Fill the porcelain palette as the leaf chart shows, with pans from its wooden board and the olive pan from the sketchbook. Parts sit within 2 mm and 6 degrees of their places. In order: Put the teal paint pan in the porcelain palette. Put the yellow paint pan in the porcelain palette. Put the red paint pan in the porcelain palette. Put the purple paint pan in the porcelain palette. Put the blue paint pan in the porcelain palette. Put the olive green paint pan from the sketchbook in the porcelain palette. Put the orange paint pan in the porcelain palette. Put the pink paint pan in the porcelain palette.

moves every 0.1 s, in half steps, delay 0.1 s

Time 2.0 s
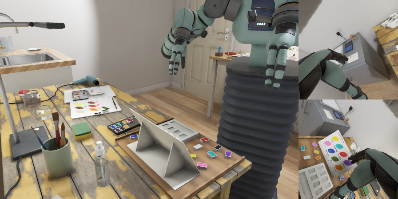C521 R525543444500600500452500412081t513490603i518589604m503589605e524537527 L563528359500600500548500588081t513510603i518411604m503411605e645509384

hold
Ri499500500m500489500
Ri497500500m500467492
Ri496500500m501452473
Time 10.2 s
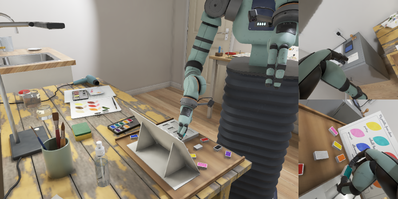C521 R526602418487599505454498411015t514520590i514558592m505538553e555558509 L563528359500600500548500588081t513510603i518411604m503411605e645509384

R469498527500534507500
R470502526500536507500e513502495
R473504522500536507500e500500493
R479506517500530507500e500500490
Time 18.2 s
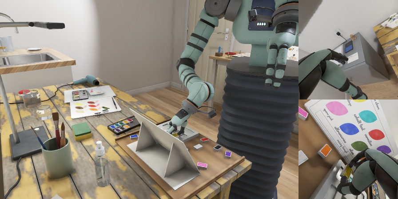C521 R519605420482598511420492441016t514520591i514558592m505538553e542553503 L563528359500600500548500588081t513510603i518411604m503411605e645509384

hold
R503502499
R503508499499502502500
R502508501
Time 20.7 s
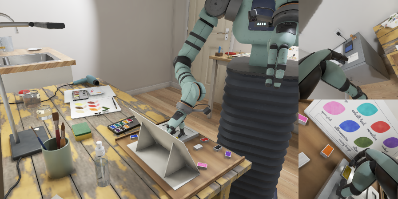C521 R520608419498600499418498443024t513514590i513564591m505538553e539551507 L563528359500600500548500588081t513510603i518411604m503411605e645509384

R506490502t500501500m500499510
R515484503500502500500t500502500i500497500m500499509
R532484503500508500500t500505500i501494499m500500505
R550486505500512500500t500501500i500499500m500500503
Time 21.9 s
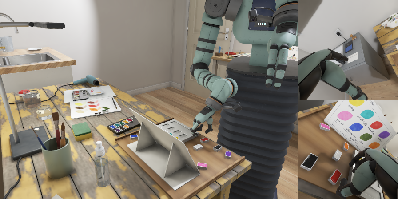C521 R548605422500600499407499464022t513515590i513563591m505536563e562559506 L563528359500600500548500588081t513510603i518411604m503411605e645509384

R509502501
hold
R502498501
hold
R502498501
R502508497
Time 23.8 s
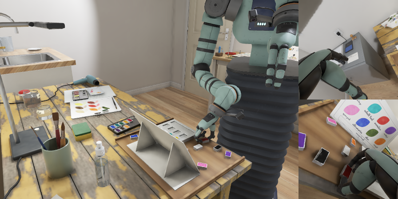C521 R550611421500600501406500465017t514518591i514558592m505536563e562559503 L563528359500600500548500588081t513510603i518411604m503411605e645509384

Rt500503499i500496498m500500497
Rt501506499i501495498
R502496501t500505499m500500497
R499488502t500506498i501494498m500500497
R492480504499498502500i501493498
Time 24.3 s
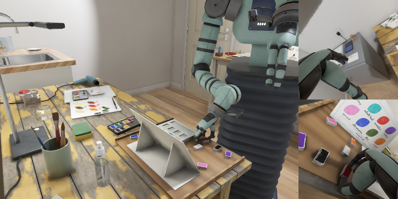C521 R550611421500600501406500465016t514519590i514558591m505537560e562559503 L563528359500600500548500588081t513510603i518411604m503411605e645509384

R476472508502494504500m500500497
R457468514505490506500e463492511
R440470520507488507500e447486517
R427476523506488509500m500500498
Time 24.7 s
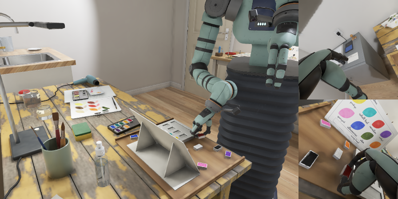C521 R544605423497600502408499461015t514520590i514558591m505537556e558559506 L563528359500600500548500588081t513510603i518411604m503411605e645509384

R420482525504488508500
R420488525507488507500
R420494525507488507500m500501498e437470522
R424498526506488509500e438466520
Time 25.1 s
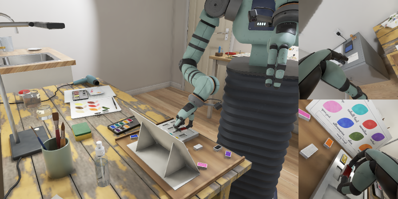C521 R527602428491599507412496452015t514520590i514558591m505537554e545554512 L563528359500600500548500588081t513510603i518411604m503411605e645509384

R435502521506488509500
R450506517505488506500
R468508512504492505500
R484508506504494505500
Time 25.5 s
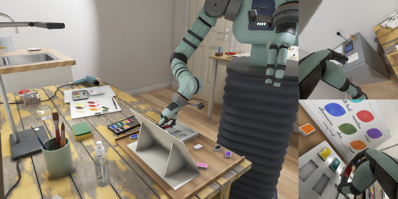C521 R512603433485598511418494444015t514520590i514558591m505538553e534548516 L563528359500600500548500588081t513510603i518411604m503411605e645509384

R496504502502496504500
hold
hold
hold
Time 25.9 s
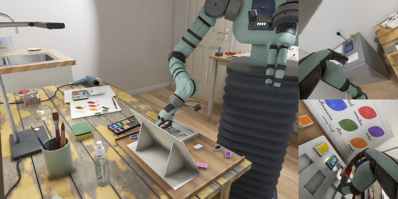C521 R509605434482598512420492441015t514520590i514558591m505538553e533547516 L563528359500600500548500588081t513510603i518411604m503411605e645509384

hold
R503502502499502502500
R504506501498504503500
R504506501
R502504501
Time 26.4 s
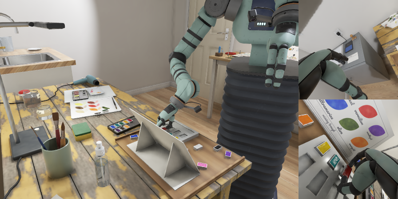C521 R510606434481598511419491443015t514520590i514558591m505538553e534547516 L563528359500600500548500588081t513510603i518411604m503411605e645509384

R504502501498500499500
R506498499497500498500
R504498501494500491500
R503498502491500484500
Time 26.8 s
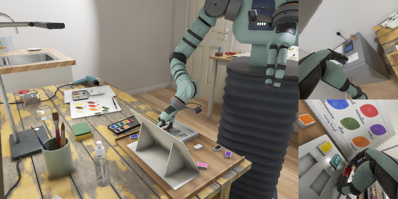C521 R510607434483598509418491443015t514520590i514558592m505538553e534547516 L563528359500600500548500588081t513510603i518411604m503411605e645509384

R501500503487500479500
R498502503486500478500
R498500503490500486500e482486509
hold
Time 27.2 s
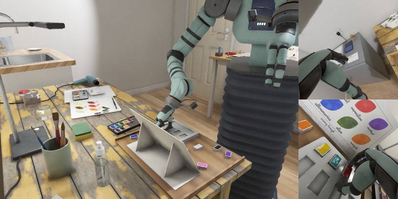C521 R510608434497600500418498443015t514520590i514558592m505538553e531545519 L563528359500600500548500588081t513510603i518411604m503411605e645509384

hold
hold
Rt500502499i500496499
Rt500500499i500499500
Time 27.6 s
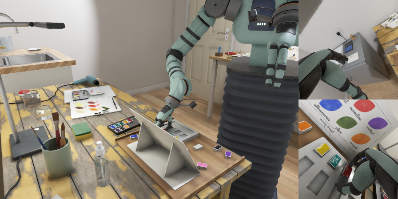C521 R510608434498600500418498443015t514520590i514558592m505538553e530544520 L563528359500600500548500588081t513510603i518411604m503411605e645509384

Rt500499500i500501500
Rt500498500i500502500
Rt500497500i500503500
Rt500497500i500503500
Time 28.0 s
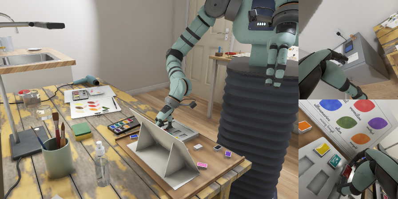C521 R510608434498600500418498443018t514518590i514559591m505538553e530544520 L563528359500600500548500588081t513510603i518411604m503411605e645509384

Rt499497500i499504500
hold
R507494497i499503500
R513488495500498500500i500502501
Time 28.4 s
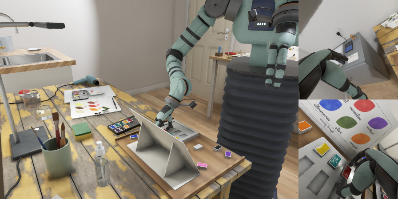C521 R510608434498600500418498443023t513515590i513563591m505538553e530544520 L563528359500600500548500588081t513510603i518411604m503411605e645509384

R526482486500492500500i500501500m500499503
R541480475500486500500i500499500m500499506
R561480464500482500500t501501500m500499506
R579484452500480500500m500500505
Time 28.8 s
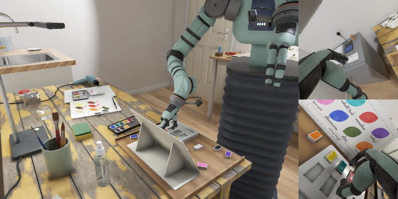C521 R517605430498600500422499437023t513515590i513564591m505536557e531545518 L563528359500600500548500588081t513510603i518411604m503411605e645509384

R589486444500480500500m500500504e518518452
R593488442501478498500
R592492444501478498500m500500502
R592494444498480499500
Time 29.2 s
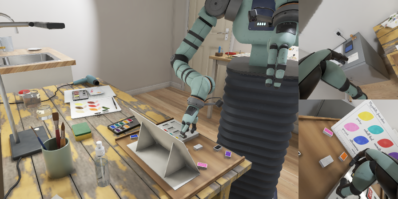C521 R536603417499600500433499426022t514516590i513563591m505536561e535549509 L563528359500600500548500588081t513510603i518411604m503411605e645509384

R590496445498480499500e529512443
R588500449500480500500e526506440
R579502452501478498500
R563504461499478497500
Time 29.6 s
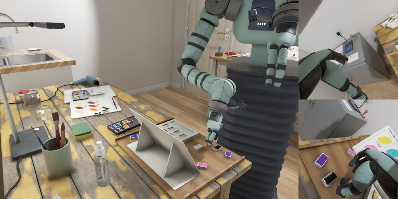C521 R555603405499600500445499416021t514516590i513563591m505536562e542552496 L563528359500600500548500588081t513510603i518411604m503411605e645509384

R544506474498482499500
R527506485498486499500
R513504495
R506500499
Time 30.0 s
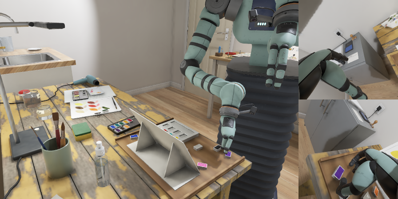C521 R563605399500600500456500410021t514516590i513563591m505536562e545552489 L563528359500600500548500588081t513510603i518411604m503411605e645509384

R503498502500498500500
R502496501
hold
R503502499
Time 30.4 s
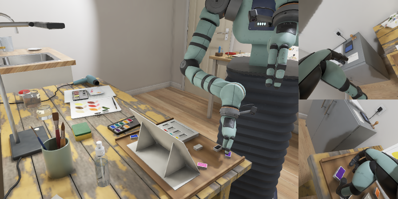C521 R564605399500600500457500410021t514516590i513563591m505536562e545552489 L563528359500600500548500588081t513510603i518411604m503411605e645509384

R507512497500502500500
R507518497
R504518501
R502514501
